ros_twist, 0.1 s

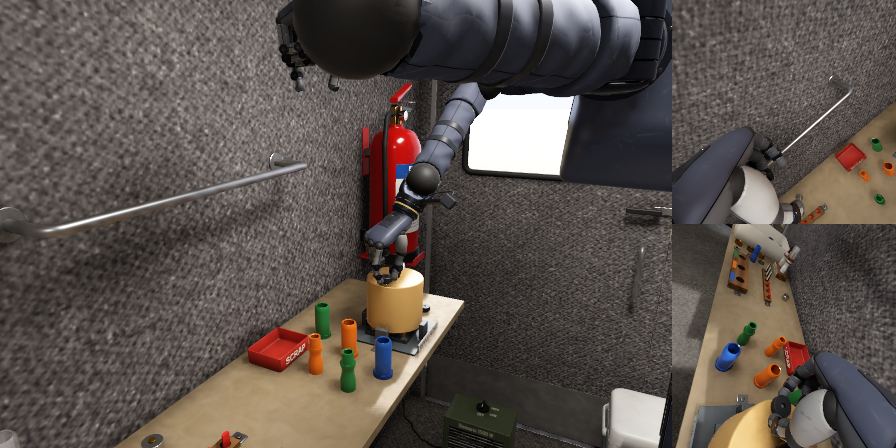R 455 17 916, 0 0 -100, 40 92 0, 11, tips 15 29 124, 15 64 125, 6 44 63, -10 41 57, -22 41 52. L 427 281 1314, 0 0 -100, -100 0 0, 29, tips 15 -17 125, 15 -77 126, 6 -44 74, -10 -40 66, -21 -39 60. Base. Camera -20 852 1305, 57 -78 -27, -81 -58 -2

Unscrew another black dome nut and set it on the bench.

right_twist: {linear: {x: 0.014, y: -0.003, z: 0.016}, angular: {x: -0.05, y: 0.00, z: 0.34}}
right_gripper: {position: 0.000}
right_thumb: {thumb_x: -0.004, thumb_y: -0.060, thumb_z: 0.020}
right_index: {index_x: -0.013, index_y: 0.077, index_z: 0.028}
right_middle: {middle_x: 0.000, middle_y: 0.000, middle_z: 0.000}
right_ring: {ring_x: 0.000, ring_y: 0.000, ring_z: 0.000}
right_little: {little_x: 0.000, little_y: 0.000, little_z: 0.000}
left_twist: {linear: {x: 0.000, y: 0.000, z: 0.000}, angular: {x: 0.00, y: 0.00, z: 0.00}}
left_gripper: {position: 0.029}
left_thumb: {thumb_x: 0.000, thumb_y: 0.000, thumb_z: 0.000}
left_index: {index_x: 0.000, index_y: 0.000, index_z: 0.000}
left_middle: {middle_x: 0.000, middle_y: 0.000, middle_z: 0.000}
left_ring: {ring_x: 0.000, ring_y: 0.000, ring_z: 0.000}
left_little: {little_x: 0.000, little_y: 0.000, little_z: 0.000}
cmd_vel: {linear: {x: 0.000, y: 0.000}, angular: {z: 0.00}}
